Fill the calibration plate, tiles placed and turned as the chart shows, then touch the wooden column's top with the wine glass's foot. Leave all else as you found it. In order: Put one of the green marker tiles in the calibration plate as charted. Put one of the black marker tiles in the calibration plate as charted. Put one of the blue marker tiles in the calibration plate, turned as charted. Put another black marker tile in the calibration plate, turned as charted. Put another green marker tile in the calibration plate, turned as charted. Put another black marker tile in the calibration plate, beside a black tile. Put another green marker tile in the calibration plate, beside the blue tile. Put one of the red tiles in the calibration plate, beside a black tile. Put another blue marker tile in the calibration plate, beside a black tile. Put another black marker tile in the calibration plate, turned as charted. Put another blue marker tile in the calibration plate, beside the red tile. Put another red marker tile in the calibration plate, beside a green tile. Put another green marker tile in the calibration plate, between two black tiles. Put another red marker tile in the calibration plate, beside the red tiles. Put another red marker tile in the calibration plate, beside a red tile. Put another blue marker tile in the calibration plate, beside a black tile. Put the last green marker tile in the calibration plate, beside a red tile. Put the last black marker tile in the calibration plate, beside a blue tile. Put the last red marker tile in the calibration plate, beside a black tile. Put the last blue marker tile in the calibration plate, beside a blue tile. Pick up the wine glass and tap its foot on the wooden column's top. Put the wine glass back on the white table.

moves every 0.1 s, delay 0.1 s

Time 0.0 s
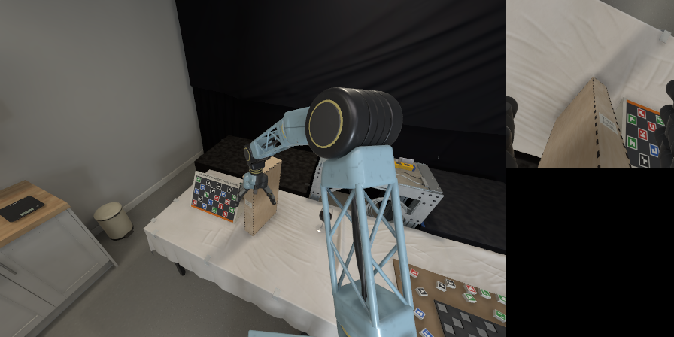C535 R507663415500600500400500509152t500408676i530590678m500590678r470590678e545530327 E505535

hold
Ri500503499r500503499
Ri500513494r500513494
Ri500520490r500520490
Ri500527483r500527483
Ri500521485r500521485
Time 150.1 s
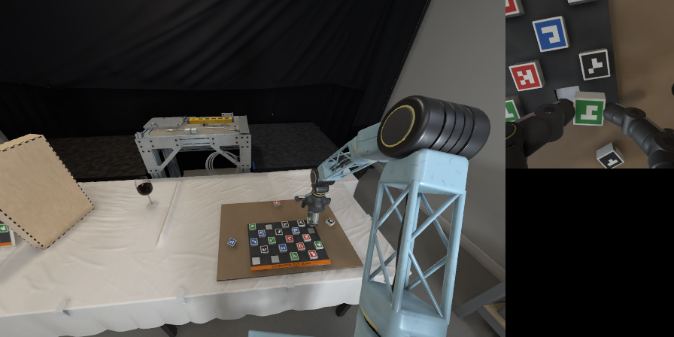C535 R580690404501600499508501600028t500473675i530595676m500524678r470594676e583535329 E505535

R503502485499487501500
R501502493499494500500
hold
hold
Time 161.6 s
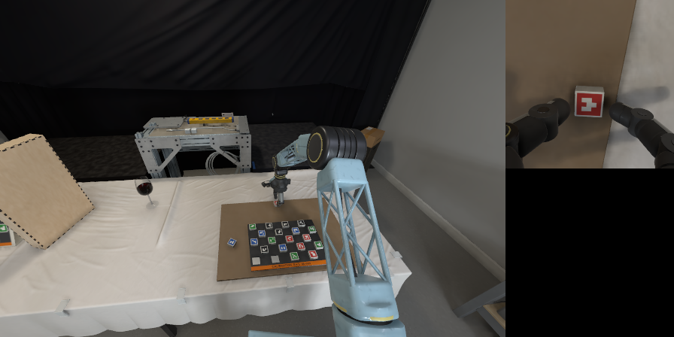C535 R541697448500600500485500599042t500467676i530625657m500532678r470622660e557559357 E505535

R500505500t500504500m500496500
Rt500504500m500496500
Rt500504500m500496500
Rt500504500m500496500
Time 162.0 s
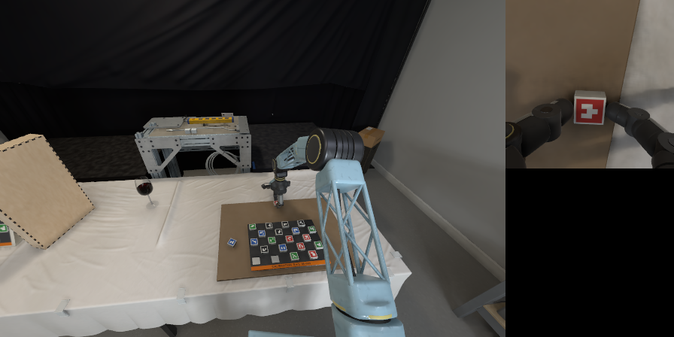C535 R541700448500600500486500599033t500471675i530625657m500527678r470625657e557560358 E505535

Rt500502500m500496499
Rt500508498i500497503m500487496r500497503
Rt500514495i500493506m500477491r500493506
R500498499t500516494i500491508m500475490r500491508
R500490500t500517494i500492506m500475490r500492506
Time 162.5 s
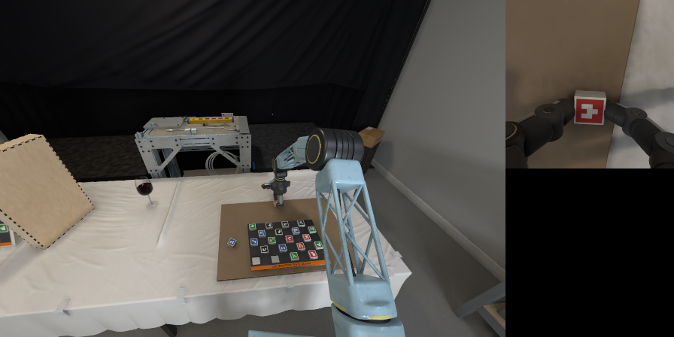C535 R541700448500600500486500599028t500473676i530622659m500525677r470622660e557560358 E505535

R499480498500499500500i500492506r500492506
R495474486500493500500i500493505r500493505
R489475470500485500500
R482482452500477500500
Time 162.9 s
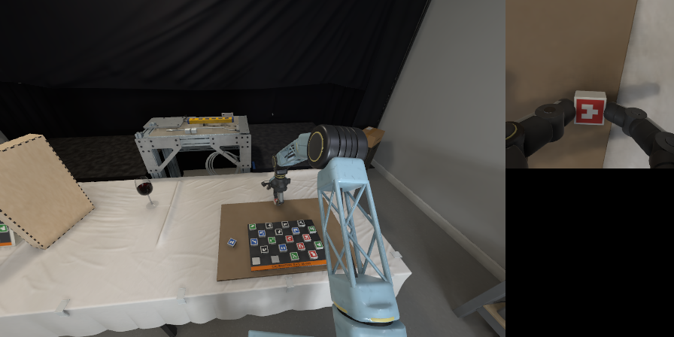C535 R540693444500600500480500598028t500473675i530607671m500525677r470607671e557553352 E505535

R478490441500472500500
R476497434499468500500
R476498433499468500500
R475499433499468500500i500502499r500502499
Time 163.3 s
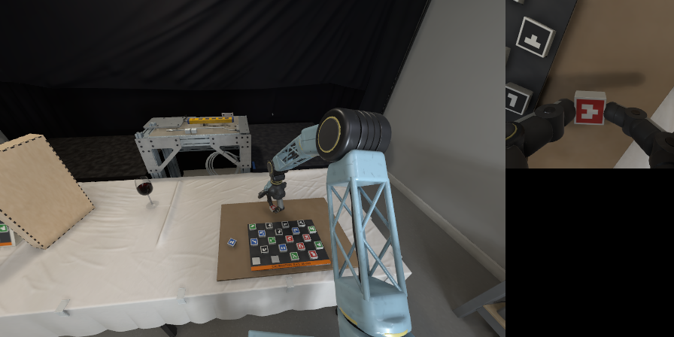C535 R532689424500600501448499586028t500473675i530606672m500525677r470606672e558542342 E505535

R475500433499468500500e503478474
R475500433499467500500
R476500433498468500500
R475499433498468500500
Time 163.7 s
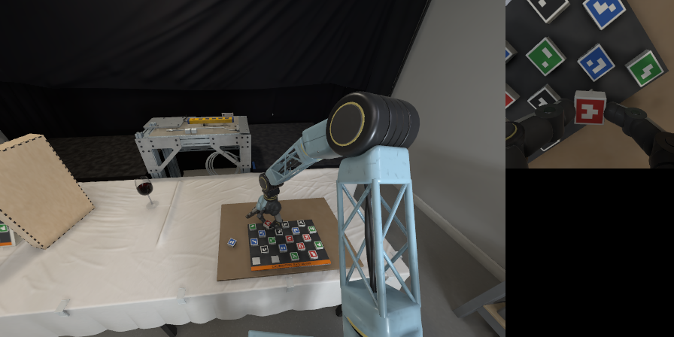C535 R522689398500600501416499554028t500473675i530607671m500525677r470607671e558532331 E505535

R475500435499468500500
R478502440499471500500
R481504447499475500500
R485505460498481500500
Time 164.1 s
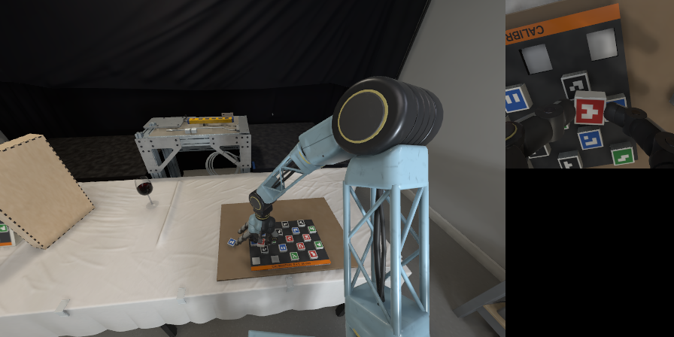C535 R511689370501600501400500509028t500473675i530608670m500525677r470608670e554524320 E505535

R489504472499486500500
R494502486499493500500
R498501495
hold
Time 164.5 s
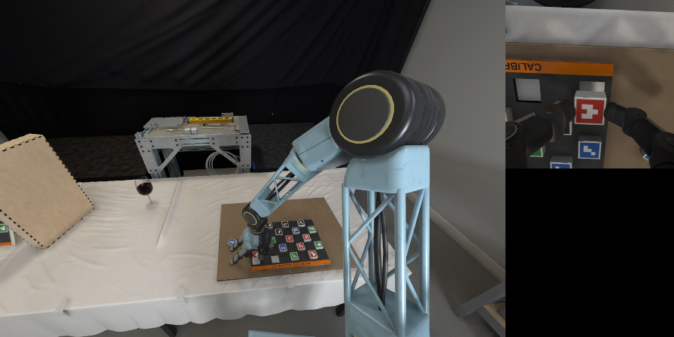C535 R507691360501600500400501492028t500473675i530608670m500525677r470608670e552524319 E505535

hold
hold
R500507500
R500514499
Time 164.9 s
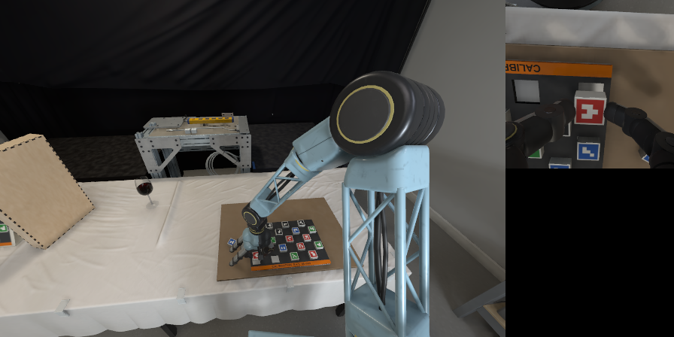C535 R507692360501600500400501493028t500473675i530608670m500525677r470608670e552524320 E505535

R499516499500499501500
R500511499
R500508500501500500500
R500506500
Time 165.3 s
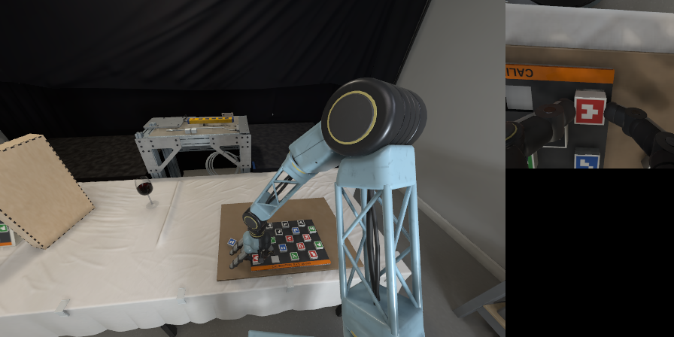C535 R507696359500600500400500492028t500473675i530608670m500525677r470608670e551527323 E505535

R500504500
hold
hold
hold
Rt500508497m500487496
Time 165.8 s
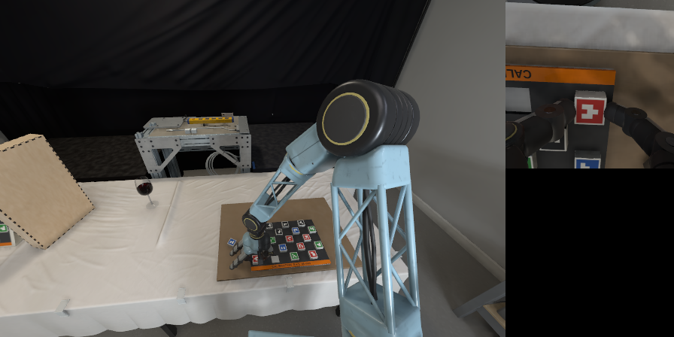C535 R507698359500600500400500492028t500474675i530608670m500525677r470608670e549527324 E505535

Rt500501500m500499500
Rt500499500m500501500
hold
Rt500499500
Rt500499500m500501500
R500495500t500496500m500503500
R500486500t500495500m500504500
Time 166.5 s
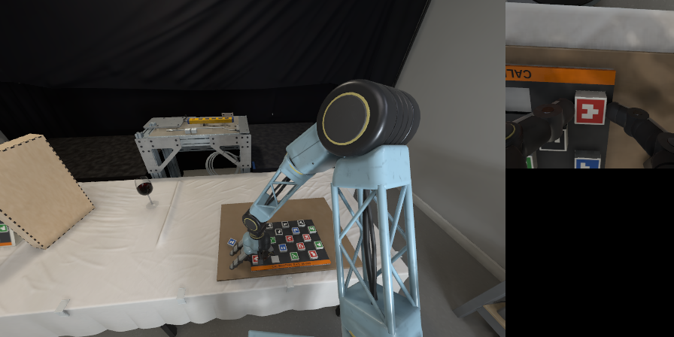C535 R507698359500600500400500492032t500471675i530608670m500527677r470608670e549527324 E505535

R494479504500503500500i500501499r500501499
R484477512500508500500i500509494r500509494
R470482524500515500500i500509493r500513490
R459489533500522500500i500511491
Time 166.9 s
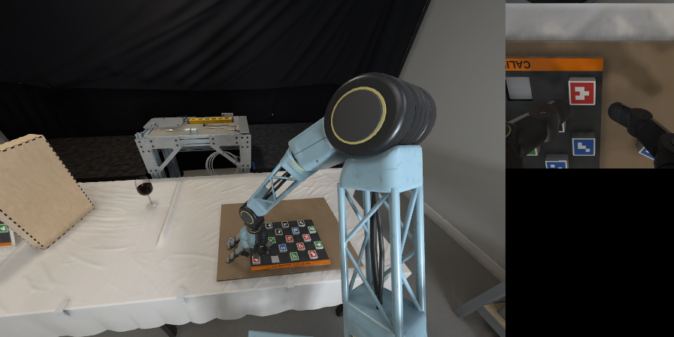C535 R501689364500600500400500503040t500467675i530614666m500531678r470615665e549524320 E505535

R452498538500525500500i500510492r500509493
R448506540500526500500r500506495
R455509535500523500500i500504496m500501501
R468510525500517500500r500502498
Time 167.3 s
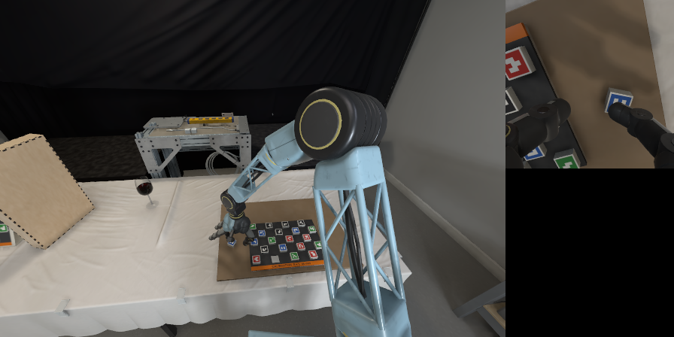C535 R482690379501600499407501537041t500467675i530624658m500531678r470624658e537532329 E505535

R483507514501509501500i500501498
Ri500503497
R499501501t500499501i500503497r500503497
R501500500501500500500
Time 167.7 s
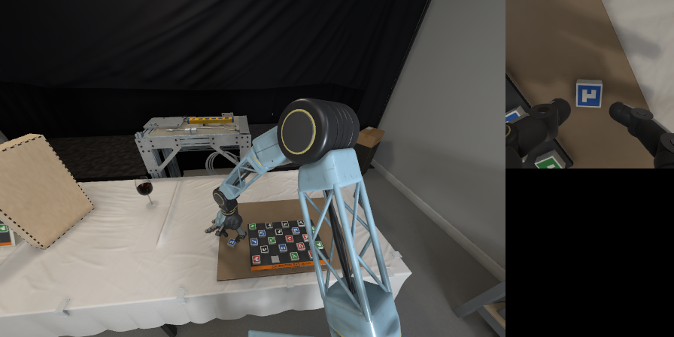C535 R478692383500600500410500544042t500467675i530619662m500532678r470622659e533535332 E505535

Ri500503497
R500500499500500500500i500506494
R500501499
R500508498
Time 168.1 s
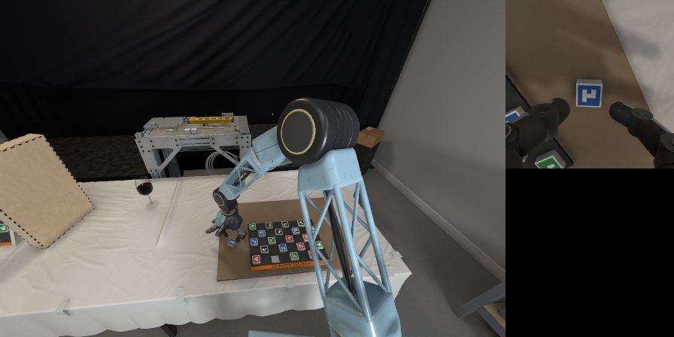C535 R478692383500600500410500544043t500466676i530618663m500532678r470622659e533535332 E505535

R500516498500499500500
R500519498
R500517499t500503500m500497500r500502498
R501512499t500506500m500494500
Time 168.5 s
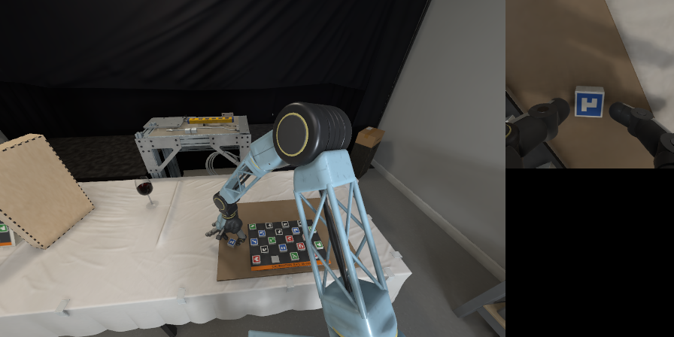C535 R478698382500600500410500543042t500466676i530619662m500531678r470622659e531538335 E505535

R501507500
R500502501t500506500m500494500
R500500500t500506500m500494500
Rt500503499m500495498
